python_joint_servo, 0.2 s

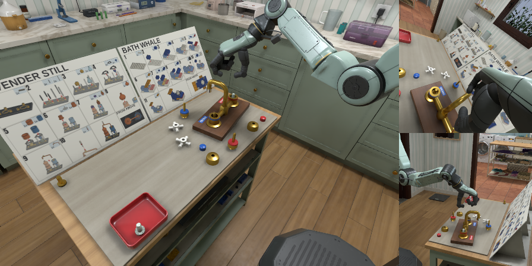R joints 17 26 87 32 -89 -50, 685 -55 189, 3 3 -100, 77 64 4, 23, tips 22 27 129, 23 86 130, 8 52 90, -13 48 79. Torso joints 691. Base. Camera 264 590 561, 49 -58 -65, -74 -67 4
arm.servo_j([0.292, 0.448, 1.521, 0.561, -1.551, -0.879])
arm.gripper.move(0.023)
arm.move_thumb(0.022, 0.027, 0.129)
arm.move_index(0.023, 0.086, 0.130)
arm.move_middle(0.008, 0.052, 0.090)
arm.move_ring(-0.013, 0.048, 0.079)
torso.move(0.691)
base.move(0.000, 0.000, 0.000)

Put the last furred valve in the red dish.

arm.servo_j([0.373, 0.503, 1.389, 0.589, -1.527, -0.984])
arm.gripper.move(0.024)
arm.move_middle(0.008, 0.052, 0.089)
arm.move_ring(-0.013, 0.049, 0.079)
